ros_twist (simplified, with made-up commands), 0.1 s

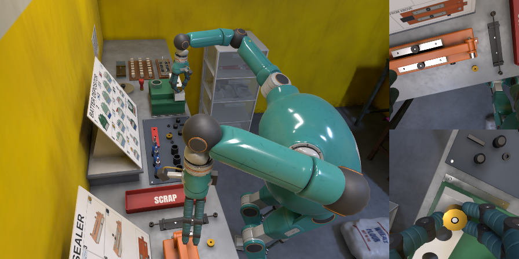R 519 -340 145, 0 -1 -100, 71 71 0, 18, tips 0 -19 146, 12 17 147, -12 15 146. L 394 464 301, 0 0 -100, 0 -100 0, 126, tips 0 75 145, 12 -74 147, -12 -74 147. Base. Camera 397 858 862, 2 -78 -63, -99 -8 7

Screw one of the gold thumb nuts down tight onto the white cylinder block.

right_twist: {linear: {x: 0.003, y: 0.008, z: -0.009}, angular: {x: -0.01, y: 0.01, z: -2.16}}
right_gripper: {position: 0.003}
right_thumb: {thumb_x: 0.000, thumb_y: 0.000, thumb_z: 0.000}
right_index: {index_x: 0.000, index_y: 0.000, index_z: 0.000}
right_middle: {middle_x: 0.000, middle_y: 0.000, middle_z: 0.000}
left_twist: {linear: {x: 0.000, y: 0.000, z: 0.000}, angular: {x: 0.00, y: 0.00, z: 0.00}}
left_gripper: {position: 0.126}
left_thumb: {thumb_x: 0.000, thumb_y: 0.000, thumb_z: 0.000}
left_index: {index_x: 0.000, index_y: 0.000, index_z: 0.000}
left_middle: {middle_x: 0.000, middle_y: 0.000, middle_z: 0.000}
cmd_vel: {linear: {x: 0.000, y: 0.000}, angular: {z: 0.00}}
